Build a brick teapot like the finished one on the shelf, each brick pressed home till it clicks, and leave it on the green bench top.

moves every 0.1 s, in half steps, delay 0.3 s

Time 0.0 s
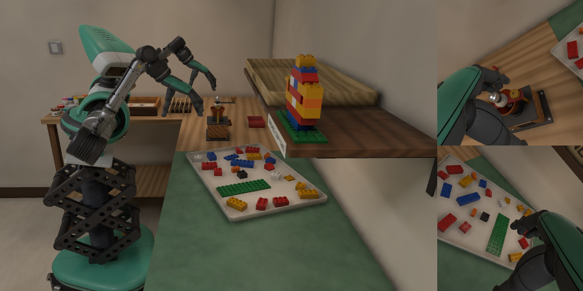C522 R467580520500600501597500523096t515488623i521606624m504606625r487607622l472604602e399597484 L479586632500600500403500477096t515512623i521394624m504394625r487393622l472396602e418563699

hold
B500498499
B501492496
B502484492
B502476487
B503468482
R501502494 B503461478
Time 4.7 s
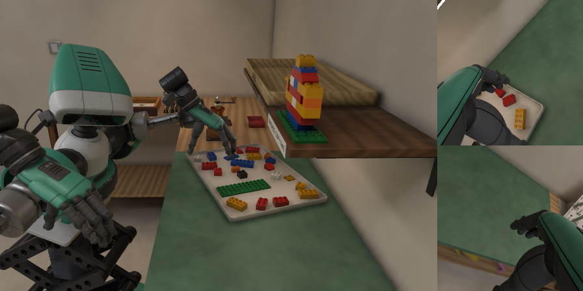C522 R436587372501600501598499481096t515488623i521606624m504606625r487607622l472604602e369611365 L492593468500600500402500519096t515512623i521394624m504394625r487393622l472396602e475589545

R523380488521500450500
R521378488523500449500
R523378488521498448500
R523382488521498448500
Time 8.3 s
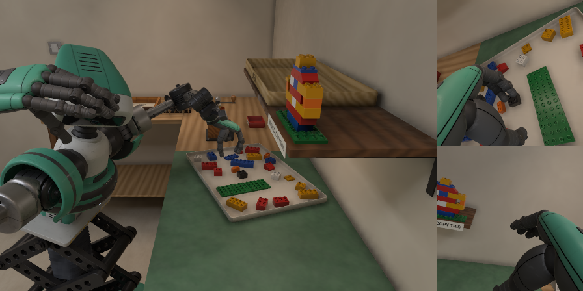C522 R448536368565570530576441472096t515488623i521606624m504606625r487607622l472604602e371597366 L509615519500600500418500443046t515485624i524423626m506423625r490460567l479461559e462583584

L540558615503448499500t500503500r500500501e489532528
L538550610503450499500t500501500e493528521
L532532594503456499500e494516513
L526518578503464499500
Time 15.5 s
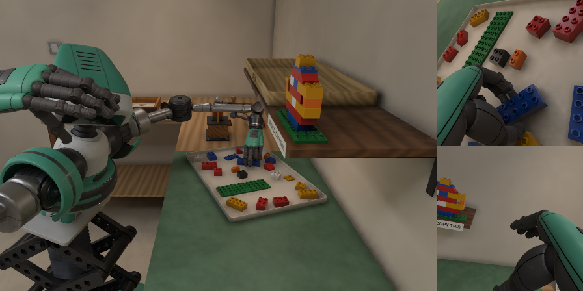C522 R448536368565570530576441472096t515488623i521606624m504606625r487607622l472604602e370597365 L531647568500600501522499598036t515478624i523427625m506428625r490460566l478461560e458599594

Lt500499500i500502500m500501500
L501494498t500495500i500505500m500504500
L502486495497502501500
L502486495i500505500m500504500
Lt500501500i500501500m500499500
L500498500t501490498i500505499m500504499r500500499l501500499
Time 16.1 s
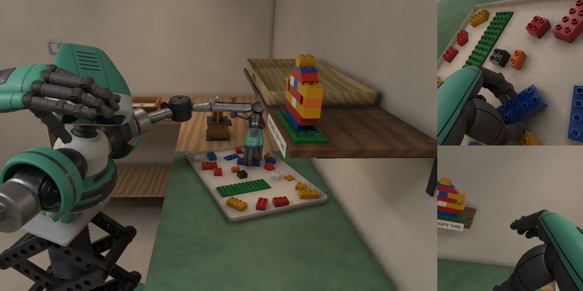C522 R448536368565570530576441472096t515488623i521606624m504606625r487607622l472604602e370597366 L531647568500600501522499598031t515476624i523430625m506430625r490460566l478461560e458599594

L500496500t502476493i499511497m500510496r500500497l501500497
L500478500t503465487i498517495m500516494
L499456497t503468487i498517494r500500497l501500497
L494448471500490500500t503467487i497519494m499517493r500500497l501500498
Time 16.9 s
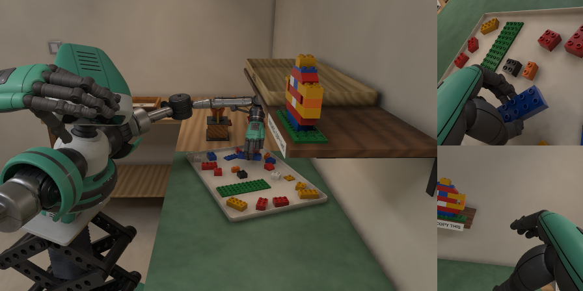C522 R448536368565570530576441472096t515488623i521606624m504606625r487607622l472604602e370597366 L531639566500600500520501598025t515473624i524432625m507432625r490460562l479461556e458597594

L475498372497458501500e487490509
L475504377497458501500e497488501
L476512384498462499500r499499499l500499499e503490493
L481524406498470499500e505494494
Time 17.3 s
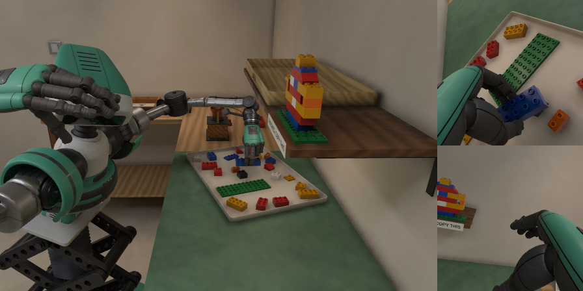C522 R448536368565570530576441472096t515488623i521606624m504606625r487607622l472604602e371597366 L526635540499600500492500600025t515473624i523433625m506432625r491460558l479460553e454595598

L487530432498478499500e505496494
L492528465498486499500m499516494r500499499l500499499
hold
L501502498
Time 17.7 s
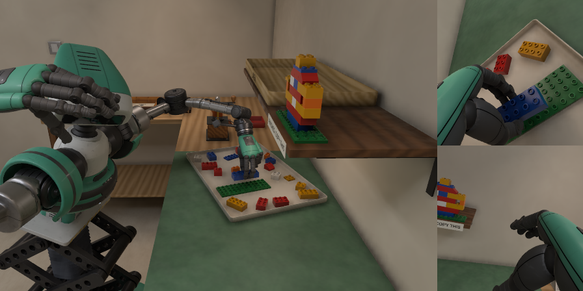C522 R448536368565570530576441472096t515488623i521606624m504606625r487607622l472604602e370597366 L522638519499600499469501595025t515473624i523433625m506432625r490459557l478459552e454592597

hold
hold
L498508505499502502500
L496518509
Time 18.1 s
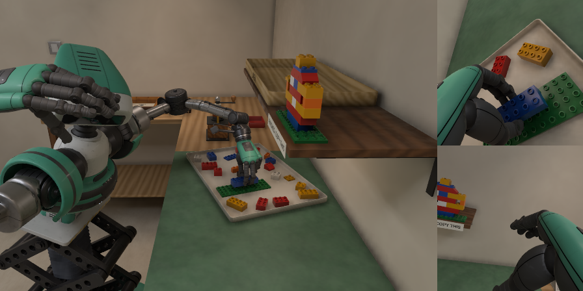C522 R448536368565570530576441472096t515488623i521606624m504606625r487607622l472604602e371597366 L522641516499600498464501593025t515473624i523433625m505432625r490458556l478458551e455592596

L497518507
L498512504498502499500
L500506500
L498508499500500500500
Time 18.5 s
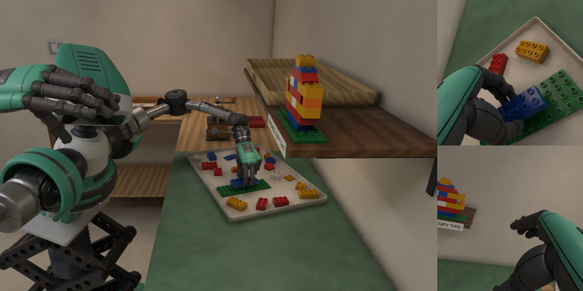C522 R448536368565570530576441472096t515488623i521606624m504606625r487607622l472604602e371597366 L522643517499600498465502594025t515473624i523433625m505432625r490458556l478458551e455593597

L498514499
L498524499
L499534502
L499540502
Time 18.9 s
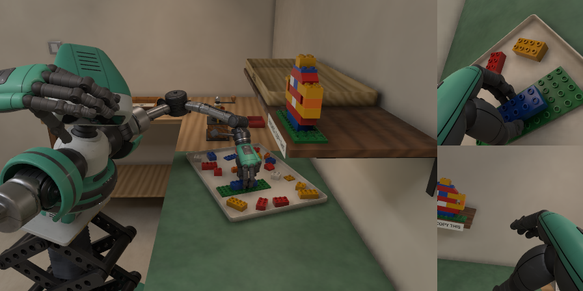C522 R448536368565570530576441472096t515488623i521606624m504606625r487607622l472604602e371597366 L522644517499600497466502594025t515473624i523433625m505433625r490458556l478458551e454594597

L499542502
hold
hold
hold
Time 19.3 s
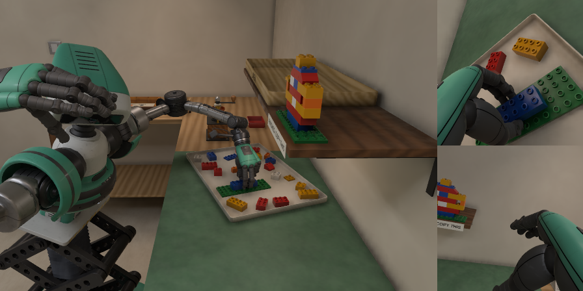C522 R447535368565569530576441472096t515488623i521606624m504606625r487607622l472604602e370597366 L521645517501600497465503594025t514473624i523433625m505433625r490458556l478458551e454595598

hold
L499522502t502482495i500509498m500508498
L499506502t500499500i500500501m500501500
L499502502t500501500i500499500m500499500
L499496502t500501500i499498500m500498500e497492501
L499476502t500501500i500498500m500498500e499484497
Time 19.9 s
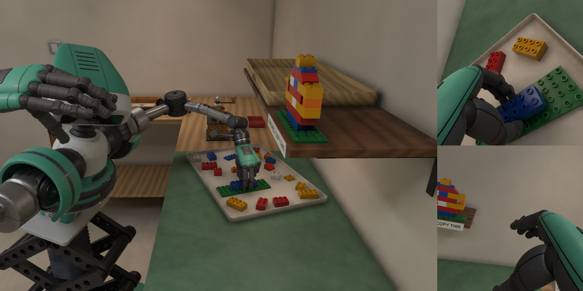C522 R447536368565570530576441472096t515488623i521606624m504606625r487607622l472604602e370597365 L521645517500600497465502594026t514474624i523433625m505433625r490458556l478458551e454595597

L498454504t500502500i500498500m500498500
L494460524503500499500t500506500i500496500m500495500r500500503l501502502
L490482542505500498500t500505500i501497500m501496500r500501504l500501503
L491502535t501503500i501498500m501498500r500503505l501502505
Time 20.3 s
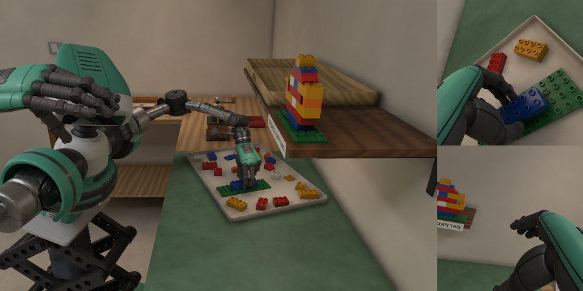C522 R448535368565570530576441472096t515488623i521606624m504606625r487607622l472604602e371597365 L522642517499600497466502594031t514476624i523430626m505430625r490458556l478458551e454594597

L495512515r500501505l500501504
L499520502r500500504
L501522498t500499500r500499503l500500502
L500524500r500500502
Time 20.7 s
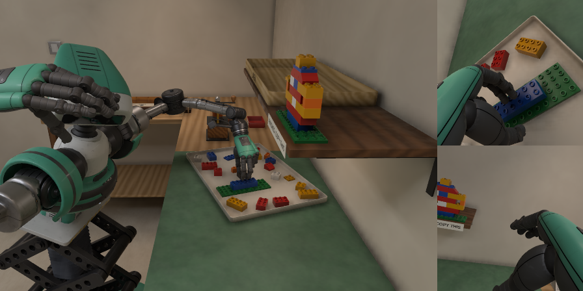C522 R448535368565570530576441472096t515488623i521606624m504606625r487607622l472604602e370597365 L520639523500600500466500594039t515481624i523427626m506426625r490460561l479460555e451593600

L500532500i500497500m500498501r500500502l500500502
L499538502i500496500
L499542502i501495500m500497502
Li501495501m500497502l501500501
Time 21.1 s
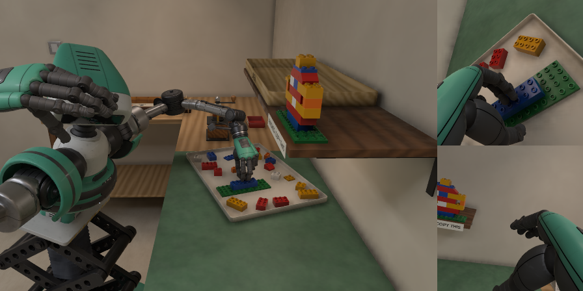C522 R447535368565570530576441472096t515488623i521606624m504606625r487607622l472604602e370597366 L520640523501600498465502594036t515480624i523430625m506428624r490460565l478460558e451594601

Li501494502m500496503
Lm501495504
Li501493502
Li501493502m501494504
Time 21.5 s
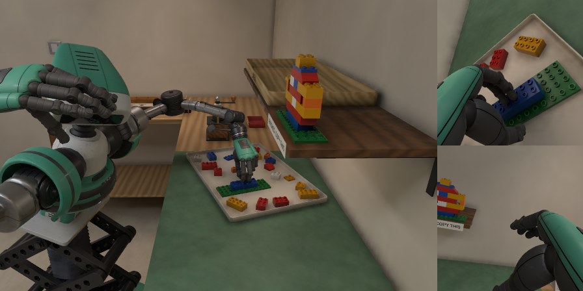C522 R447536368565569530576441472096t515488623i521606624m504606625r487607622l472604602e370597365 L520641523502600497465504594036t515480624i523429624m506429623r490460566l479460559e450595601

L498540504i501492502
L498544504m500494504
L498548504i501491502m500493504
L498552504
L498554504i501490502
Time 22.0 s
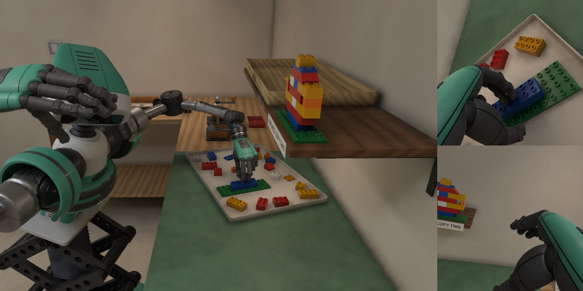C522 R447536368565570530576441472096t515488623i521606624m504606625r487607622l472604602e370597365 L520641523503600496465505594037t515480624i524429625m506428624r490460566l479460560e450595601

Lm500492504
Li501489503m500492505
Lm501491505
Li502488502
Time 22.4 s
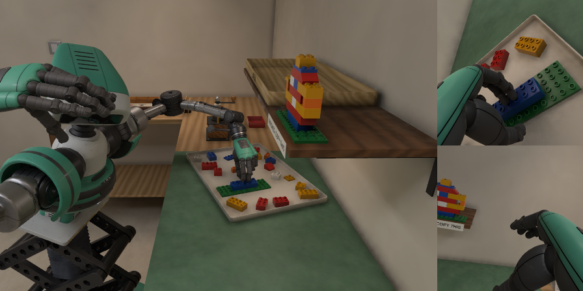C522 R446535368565569530576441472096t515488623i521606624m504606625r487607622l472604602e370597366 L520641523503600495465506594036t515480624i523429625m506428624r490460566l479460560e450596602

Li502486501m501489504
Li502486501
L500554500i502485501m500489504
Lm500488504
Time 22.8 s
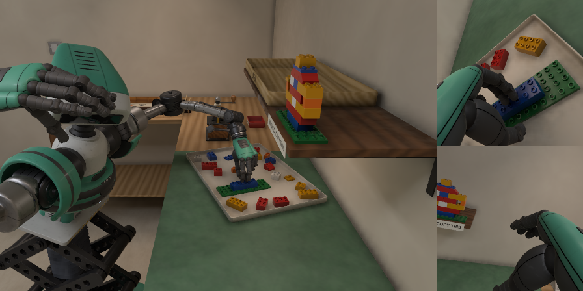C522 R446535368565569530576441472096t515488623i521606624m504606625r487607622l472604602e371597366 L520641523504600495465506594036t515480624i524429626m506428625r490460566l479460560e450596602

L501556498i502485501
L501556498i502484501m500488504
Lm500487504
Li502483501
hold
Lm500486504
L501554498i502482500
L501534498
L502508496e512484488
L502488495m500489504e510478487
L502476496i501493500
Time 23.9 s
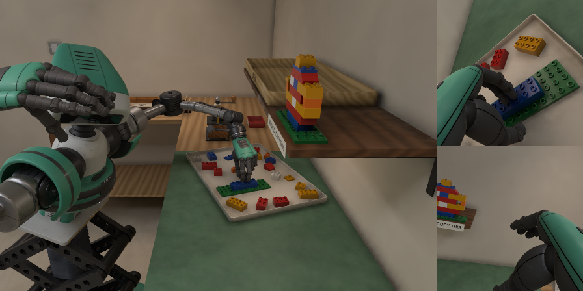C522 R446535368566569530576441472096t515488623i521606624m504606625r487607622l472604602e370597366 L520641524504600495465506594038t515480624i524427625m506426625r490460566l479460560e449596602

L505476480503500503500i500501501m500500501
L509488460499500502500i499512500m500509497
L508514462497500503500i498514500m500511497
L506536481i499511499m500509497
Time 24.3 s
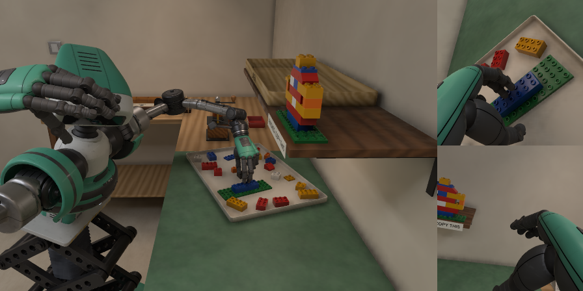C522 R448536367565570530576441472096t515488623i521606624m504606625r487607622l472604602e370597365 L520638523500600499466501594052t515480624i525411626m506414629r490460566l479460560e450594601

L503542497500500500500
L499536502
L498532505
hold
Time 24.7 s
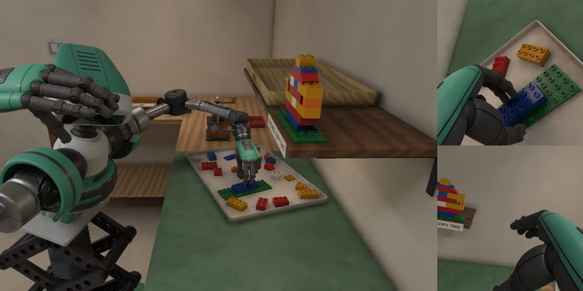C522 R448536368565570530576441472096t515488623i521606624m504606625r487607622l472604602e370597366 L522641517499600497466502594039t515480624i524425625m506425626r490460566l479460560e454593597

hold
hold
hold
L498514504i499501501
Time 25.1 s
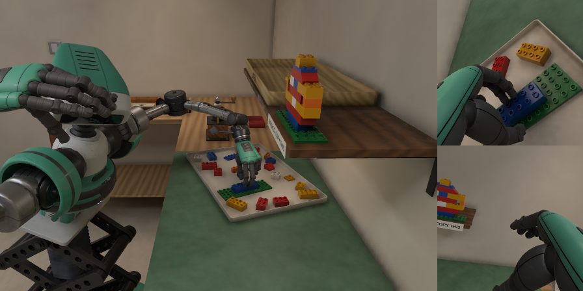C522 R447535367565569530576441472096t515488623i521606624m504606625r487607622l472604602e370597365 L522641516501600496466504594039t515480624i524426625m506426624r490460566l479460560e454594598

L500500500e506488492
L501492498
L501488498m500500501
L502488496503494499500
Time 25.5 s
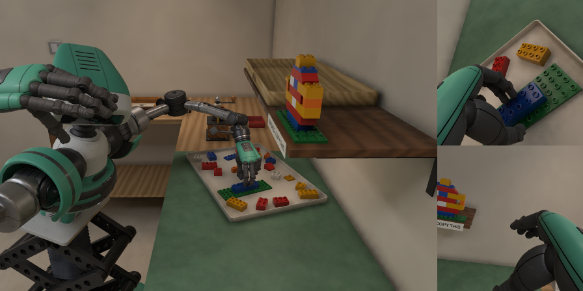C522 R447536368565570530576441472096t515488623i521606624m504606625r487607622l472604602e370597365 L522641517500600496466504594039t515480624i524426625m506426625r490460566l479460560e454594598

L504490491503490499500m500500499
L506498487503488499500i501499500m500500499
L507504485503488499500
L503512488503492499500
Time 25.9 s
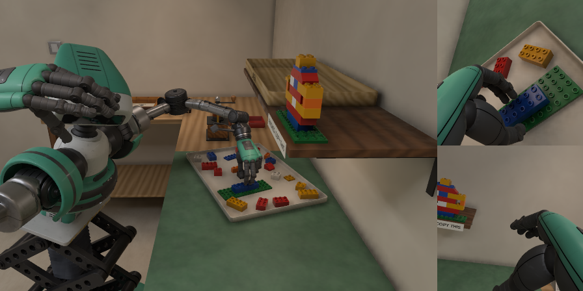C522 R448535368565570530576441472096t515488623i521606624m504606625r487607622l472604602e371597366 L522639516500600498463502593038t515480624i523427626m506426626r490460566l479460560e455592597

L500516496
L500522500
L499522502
hold
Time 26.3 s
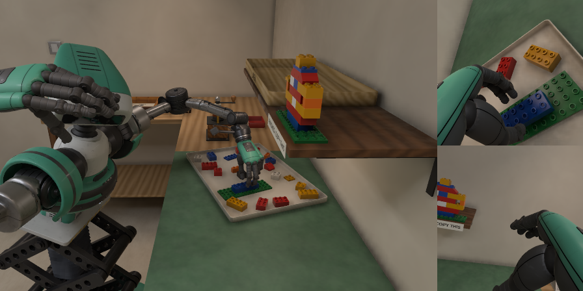C522 R448536368565570530576441472096t515488623i521606624m504606625r487607622l472604602e370597366 L523640513500600500457500590039t515480624i524426626m506426625r490460566l479460560e456591595

L500506500
hold
hold
hold
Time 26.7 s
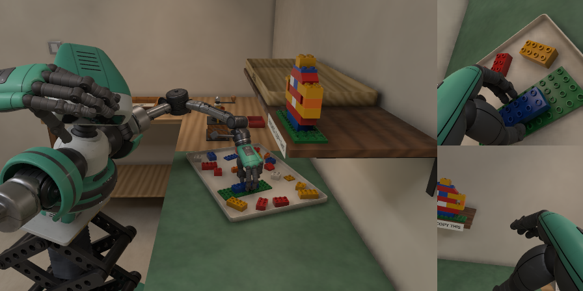C522 R448536368565570530576441472096t515488623i521606624m504606625r487607622l472604602e370597366 L523644514500600500457500591039t515480624i524426626m506426625r490460566l479460560e456592595

L499498502t500496500i500506500m500505500
hold
L500498500t500496500i500506499m500505500
Lt500497500i500506499m500505500
Lt500501500i500501500m500505500
L500496500m500505500
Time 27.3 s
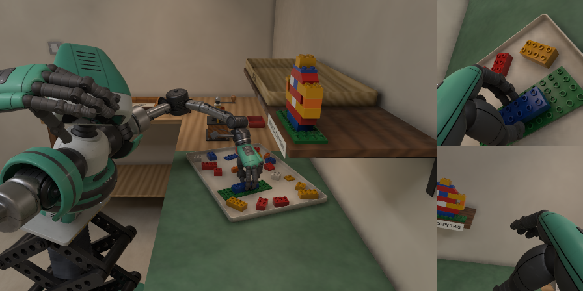C522 R448536368565570530576441472096t515488623i521606624m504606625r487607622l472604602e370597366 L523643514500600500457500591031t515477624i524431626m506430625r490460566l479460560e456592595

L500474500t501487497i499505498m500504498r500500499l500500499
L496452494500496500500t502472492i498512497m500509496r500500497l500500497e495480496
L479448464500486500500t503463486i497516494m499514493e498466490
L457462430500476500500t504466487m499515493r500500497e503456479
L441480403500466500500i498518494m499517493r500500497l501499498
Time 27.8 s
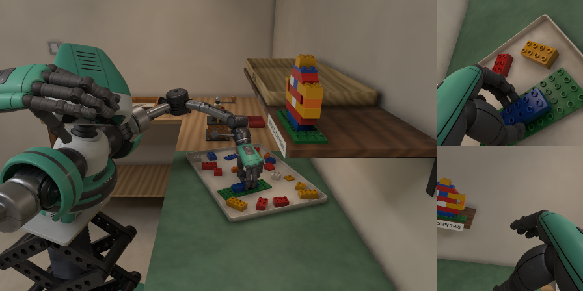C522 R448536368565570530576441472096t515488623i521606624m504606625r487607622l472604602e370597365 L523642514500600500457500591029t515477624i524433625m506434625r490460566l479460559e456592595

L436488390500460500500t504467487l501499498
L432492383500458500500r500500497l501499498
L430496383500458500500r500500497l500500498e523432411
L429498384498458499500e519432395
